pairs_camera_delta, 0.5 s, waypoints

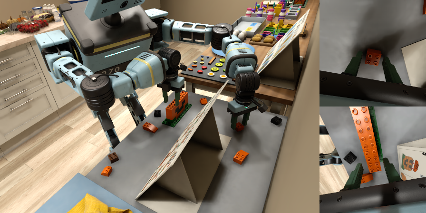R 53 -23 964, 8 81 58, 84 25 -48, 47. L 340 76 927, 7 81 59, -92 27 -27, 48. Base. Camera 652, -8 -81 -58

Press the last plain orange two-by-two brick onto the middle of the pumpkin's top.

R: position x=-1 y=-4 z=-3 grip=+1 | L: position x=-1 y=+2 z=+2 rotation rx=-0.4 ry=+0.0 rz=+0.0 grip=-48 | base forward=+0 left=+0 turn_left=+0.0
